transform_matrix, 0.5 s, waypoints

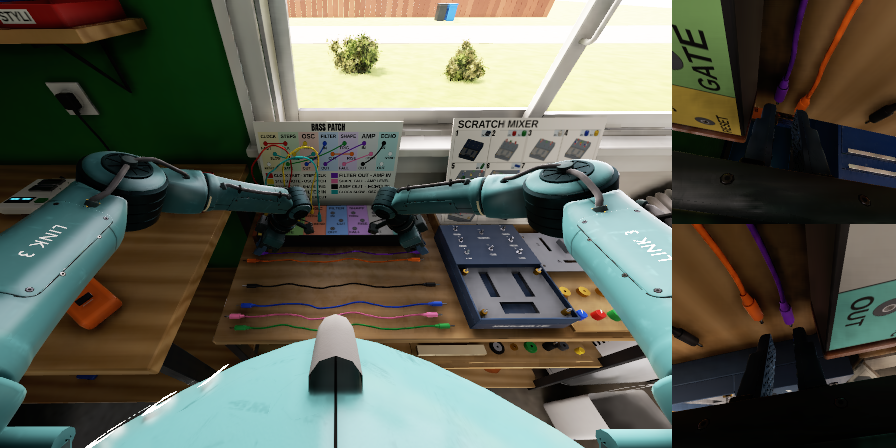R 523 -247 40, 0 -61 -80, 100 0 1, 19. L 521 218 40, -1 60 -80, -100 -1 0, 17. Base. Head 0 46. Camera 110 0 561, 70 0 -72, 0 -100 0
right matrix: 0.007 1.000 0.002 0.523 0.796 -0.005 -0.605 -0.247 -0.605 0.006 -0.796 0.040; gripper: 0.019
left matrix: 0.013 -1.000 -0.006 0.521 -0.800 -0.014 0.599 0.218 -0.599 -0.003 -0.801 0.040; gripper: 0.017
base: 0.000 0.000 0.000
head: -0.001 0.802

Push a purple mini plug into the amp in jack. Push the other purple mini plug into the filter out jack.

right matrix: -0.005 1.000 0.000 0.530 0.796 0.004 -0.605 -0.245 -0.605 -0.003 -0.796 0.020; gripper: 0.015
left matrix: 0.002 -1.000 0.000 0.527 -0.800 -0.001 0.600 0.218 -0.600 -0.001 -0.800 0.021; gripper: 0.015
head: -0.001 0.800
